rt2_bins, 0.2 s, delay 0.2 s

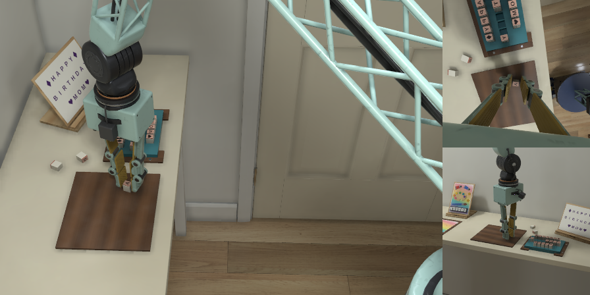R 623 -490 39, 1 1 -100, -94 35 0, 27. Base. Camera 406 424 1035, 1 -71 -70, -100 -2 1

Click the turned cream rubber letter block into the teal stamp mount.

0 129 128 128 128 130 130 216 128 128 128
